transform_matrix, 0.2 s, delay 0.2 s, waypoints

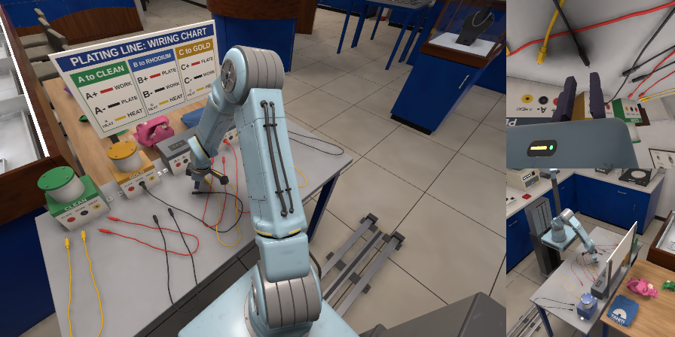R 535 -57 70, 19 20 -96, -71 70 1, 22. Base. Camera 1 132 714, 52 -45 -73, -65 -76 0
matrix: -0.674 -0.714 0.188 0.535 -0.686 0.700 0.200 -0.057 -0.275 0.006 -0.961 0.070; gripper: 0.022
base: 0.000 0.000 0.000

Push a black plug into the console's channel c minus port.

matrix: -0.673 -0.716 0.185 0.537 -0.687 0.698 0.203 -0.055 -0.274 0.009 -0.962 0.054
